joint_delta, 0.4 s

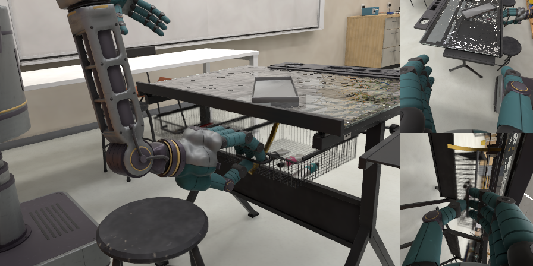R joints 75 75 -3 75 -80 -69 10, 530 -759 50, 95 3 -30, 30 2 95, 2, tips 0 -13 231, 37 18 234, 0 17 234, -37 17 234. L joints 13 43 -2 100 49 44 -41, 738 90 383, 19 -74 -65, -97 -24 -1, 202, tips 0 120 232, 37 -117 234, 0 -117 234, -37 -117 234. Torso joints 128. Camera -105 -1428 424, 56 77 -30, 79 -61 -6

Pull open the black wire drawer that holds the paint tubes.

R530493483522482467487498t500514493i500493498m500490496r500491497
